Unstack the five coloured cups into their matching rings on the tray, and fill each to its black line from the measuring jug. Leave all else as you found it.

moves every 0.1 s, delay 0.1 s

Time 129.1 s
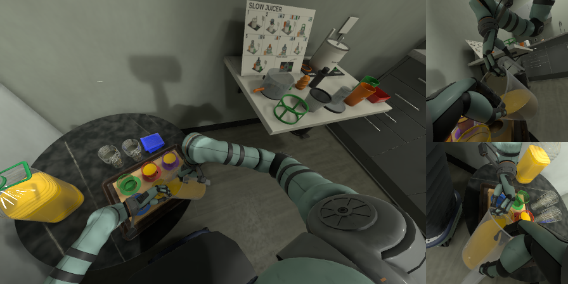C556 R503639293549586487413550502049t512510605i517571606m503571606e574600297 L480656281570571511467546418000t513466604i517456605m504455604e424618189 E471539

R494492501500501497500 L500498499500500496500
R495492500500500497500 L500498499500500496500
R495492500500500497500 L500498500500500495500
R495493500500501497500 L500498500500501496500
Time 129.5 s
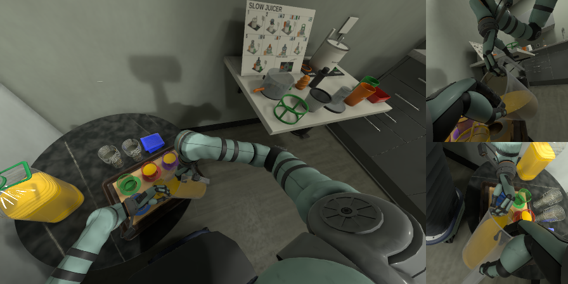C556 R502636293555583487417556502049t512510605i517571606m503571606e569597301 L479656281574566511470548418000t513466604i517456605m504455604e426619189 E471539

R495493500500501498500 L501498499499501496500
R496494500500501499500 L501498499
R496494500501501499500 L501498499500500498500
L501498500500500498500
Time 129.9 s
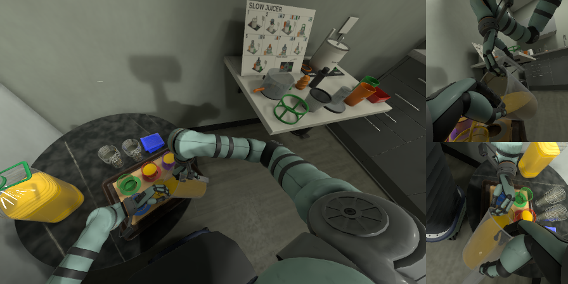C556 R500635293559579487420560502049t512510605i517571606m503571606e566595303 L479655281578562510472549417000t512466604i517456605m504455604e427619190 E471539

R497496500500500500500 Lt504474486m500507496
hold
hold
hold
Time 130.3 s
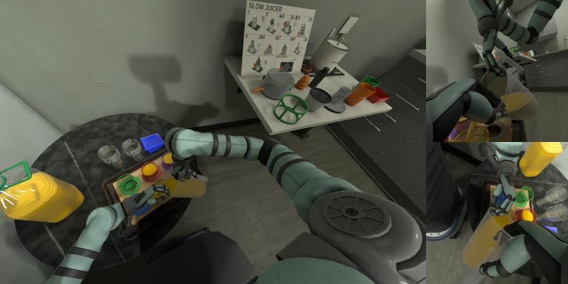C556 R500634293561578487421562501049t512510605i517571606m503571606e564594304 L479655281579560510473549417000t513466604i517456605m504455604e427619190 E471539

hold
hold
hold
hold
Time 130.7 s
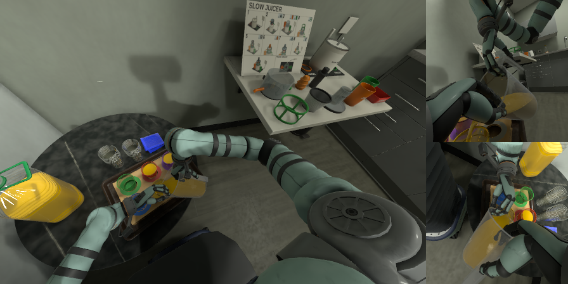C556 R500634293561578487421562501049t512510605i517571606m503571606e564594304 L479655281579560510473549417000t513466604i517456605m504455604e427619190 E471539

hold
hold
hold
hold
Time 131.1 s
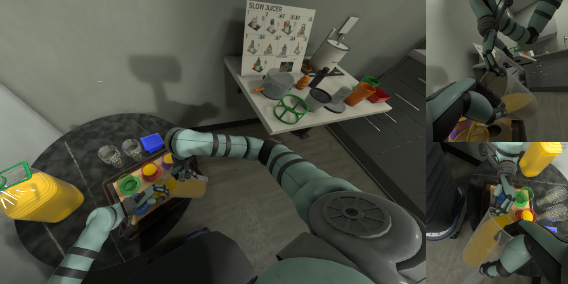C556 R500634293561578487421562501049t512510605i517571606m503571606e564594304 L479655281579560510473549417000t513466604i517456605m504455604e427619190 E471539

hold
hold
hold
hold
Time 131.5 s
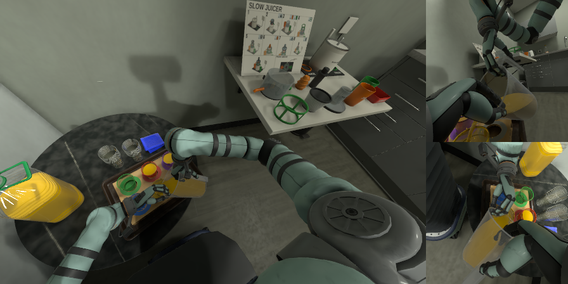C556 R500634293561578487421562501049t512510605i517571606m503571606e564594304 L479655281579560510473549417000t513466604i517456605m504455604e427619190 E471539

hold
hold
hold
hold
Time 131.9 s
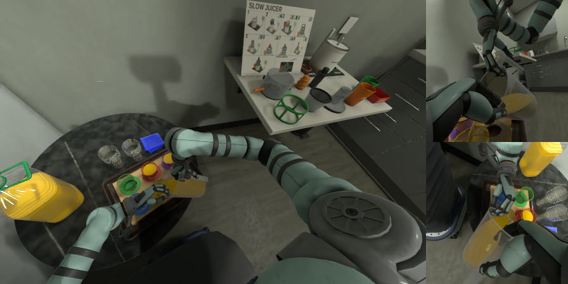C556 R500634293561578487421562501049t512510605i517571606m503571606e564594304 L479655281579560510473549417000t513466604i517456605m504455604e427619190 E471539

hold
hold
hold
hold
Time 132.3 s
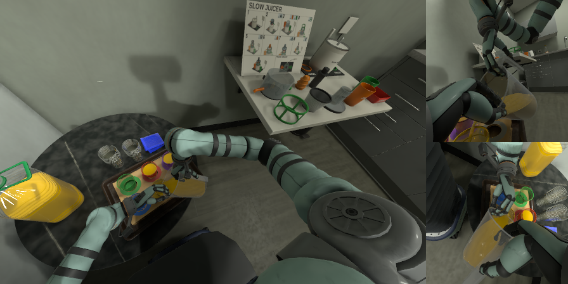C556 R500634293561578487421562501049t512510605i517571606m503571606e564594304 L479655281579560510473549417000t513466604i517456605m504455604e427619190 E471539

hold
hold
hold
hold
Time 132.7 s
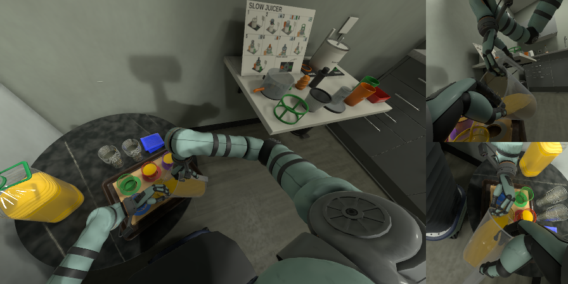C556 R500634293561578487421562501049t512510605i517571606m503571606e564594304 L479655281579560510473549417000t513466604i517456605m504455604e427619190 E471539

hold
hold
hold
hold
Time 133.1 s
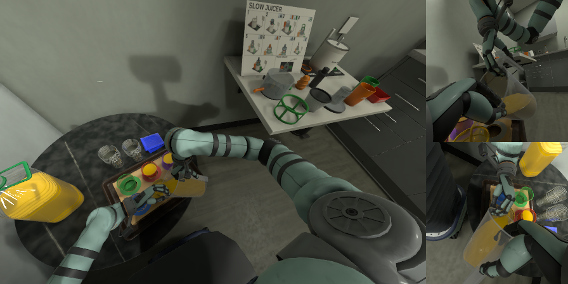C556 R500634293561578487421562501049t512510605i517571606m503571606e564594304 L479655281579560510473549417000t513466604i517456605m504455604e427619190 E471539

hold
hold
hold
hold
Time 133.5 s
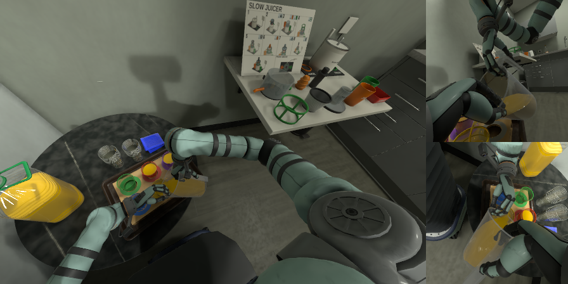C556 R500634293561578487421562501049t512510605i517571606m503571606e564594304 L479655281579560510473549417000t513466604i517456605m504455604e427619190 E471539

hold
hold
hold
hold
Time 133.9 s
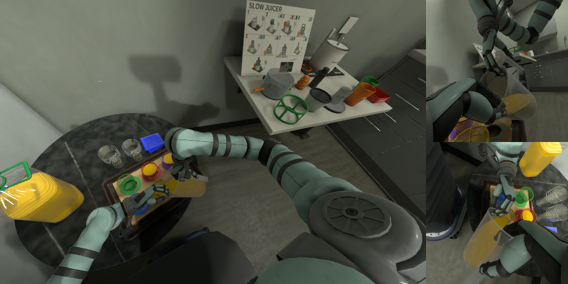C556 R500634293561578487421561501049t512510605i517571606m503571606e564594304 L479655281579560510473549417000t513466604i517456605m504455604e427619190 E471539

hold
hold
hold
hold
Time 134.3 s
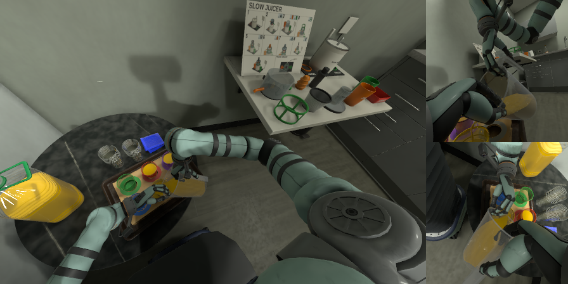C556 R500634293561578487421561501049t512510605i517571606m503571606e564594304 L479655281579560510473549417000t512466604i517456605m504455604e427619190 E471539

hold
hold
hold
hold
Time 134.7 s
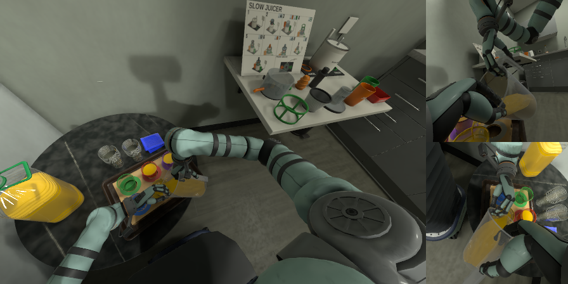C556 R500634293561578487421561501049t512510605i517571606m503571606e564594304 L479655281579560510473549417000t512466604i517456605m504455604e427619190 E471539

hold
hold
hold
hold
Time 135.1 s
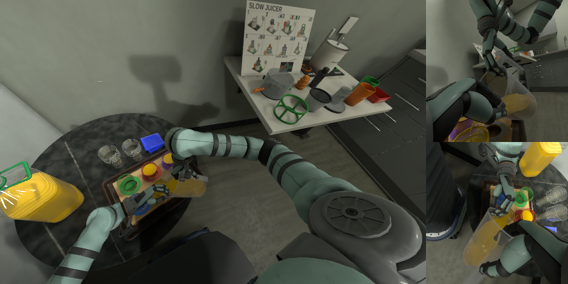C556 R500634293561578487421561501049t512510605i517571606m503571606e564594304 L479655281579560510473549417000t512466604i517456605m504455604e427619190 E471539

hold
hold
Lm500506497
hold
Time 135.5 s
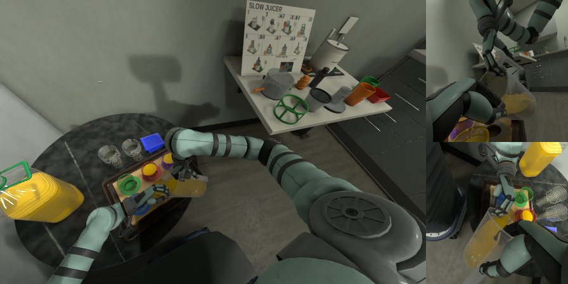C556 R500634293561578487421561501049t512510605i517571606m503571606e564594304 L479655281579560510473549417000t512466604i517456605m504455604e427619190 E471539

hold
hold
hold
hold
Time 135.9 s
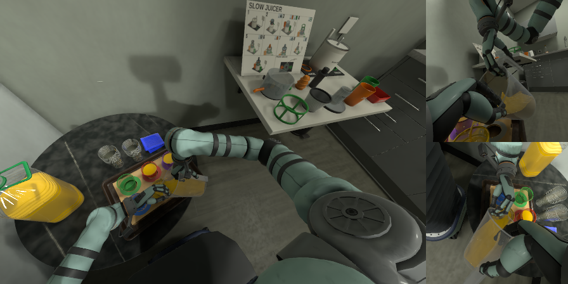C556 R500634293561578487421561501049t513510605i517571606m503571606e564594304 L479655281579560510473549417000t512466604i517456605m503455604e427619190 E471539

hold
hold
hold
hold
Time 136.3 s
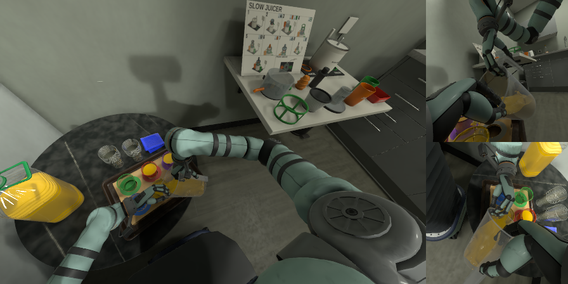C556 R499634293561578487421561501048t513510605i517571606m503571606e564594304 L479655281579560510473549417000t512466604i517456605m503455604e427619190 E471539

hold
hold
R502499499501501503500 L502499499500500501500
R504501499501501505500e507508491 L503499499501500503500
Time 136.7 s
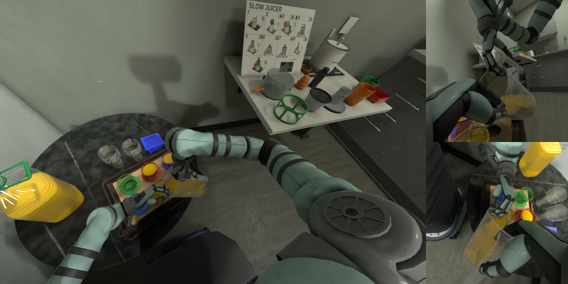C556 R499634293561578487421561501048t513510605i517571606m503571606e564594304 L479655281579560510473549417000t512466604i517456605m503454604e427619190 E471539

R506503499500501506500e511511488 L504500499501500506500
R507504499500500508500e514512486 L504500499500501507500
R506504499501500507500e513511487 L503500499500501506500
R504503499501501505500e508507490 L502500500500500504500m500505498
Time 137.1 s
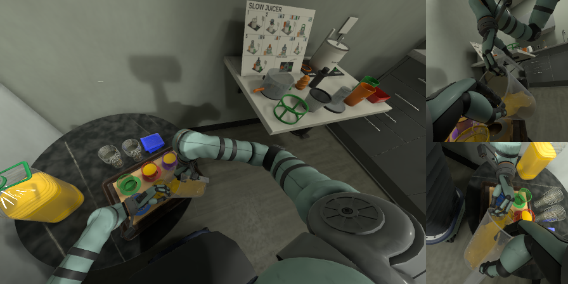C556 R502637293554583487416555501048t513510605i517571606m503571606e570598300 L480656281574566511470548418000t512466604i517456605m503455604e426619190 E471539

R502501499501501504500e504504494 L502499499500500502500
R501498500
hold
hold
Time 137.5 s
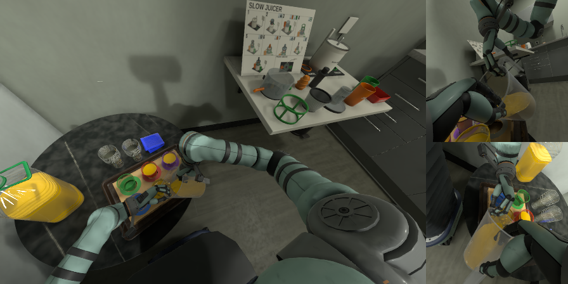C556 R503638293550585487414551502048t513510605i517571606m503571606e573599297 L480657281572569511468546417000t512466604i517456605m503454604e425619190 E471539

hold
hold
hold
hold
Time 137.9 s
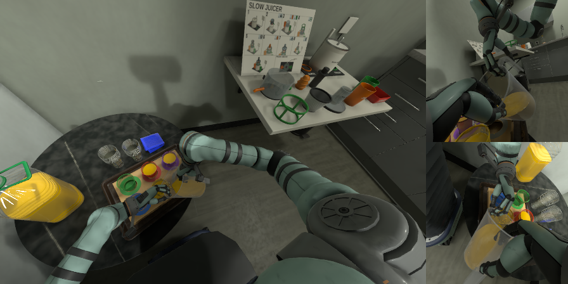C556 R503638293550585487414551502048t513510605i517571606m503571606e573599297 L480656281572569511468546417000t512466604i517456605m503454604e425619190 E471539

hold
hold
hold
hold
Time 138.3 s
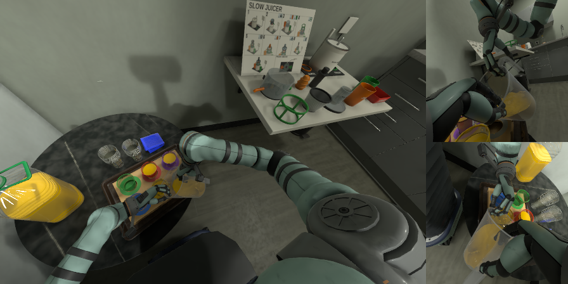C556 R503638293550585487414551502048t513511605i517571606m503571606e573599297 L480656281572569511468546417000t512466604i517456605m502454604e425619190 E471539

hold
hold
hold
hold
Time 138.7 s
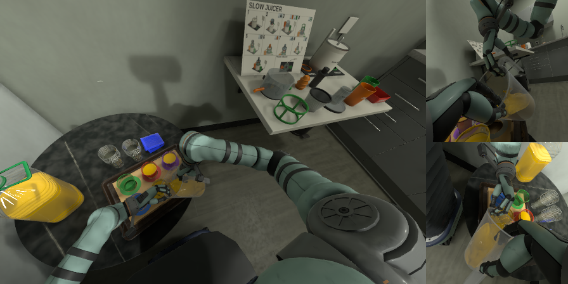C556 R503638293550585487414551502048t513511605i517571606m503571606e573599297 L480656281572569511468546417000t512466604i517456605m502454604e425619190 E471539

hold
hold
hold
hold
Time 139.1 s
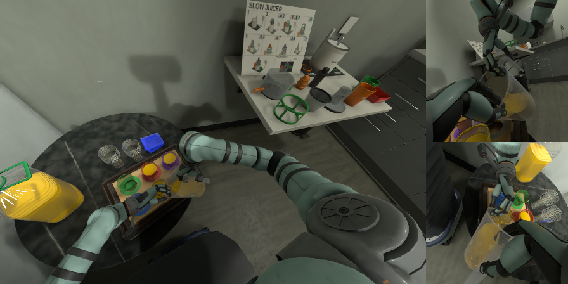C556 R503638293550585487414551502048t513511605i517571606m503571606e573599297 L480656281572569511468546417000t512466604i517456605m502454604e425619190 E471539

hold
hold
hold
hold
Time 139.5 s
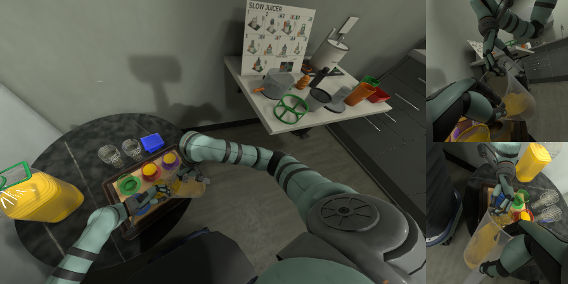C556 R503638293550585487414551502048t513511605i517571606m503571606e573599297 L480656281572569511468546417000t512466604i517456605m502454604e425619190 E471539

hold
hold
Rt503530493m500486497
hold
